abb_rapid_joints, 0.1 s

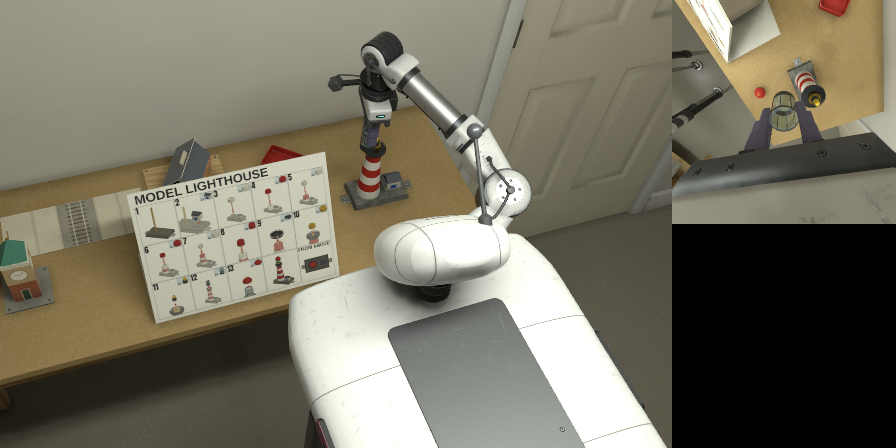R joints 65 109 -71 89 -70 109 -49, 719 -153 279, -2 1 -100, 98 -20 -2, 33. Torso joints 632. Base. Camera -363 426 1548, 55 -27 -79, -35 -94 7
MoveAbsJ [65.1,108.7,-71.2,88.5,-70.1,108.9,-48.7], vmax, fine, tool0;
g_MoveTo 33.3;
Set_torso [632.2];
Set_base [0.0,0.0,0.0];

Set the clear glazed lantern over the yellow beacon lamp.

MoveAbsJ [62.0,107.6,-74.4,79.5,-74.5,108.4,-56.1], vmax, fine, tool0;
g_MoveTo 28.6;
Set_base [0.0,0.2,0.0];
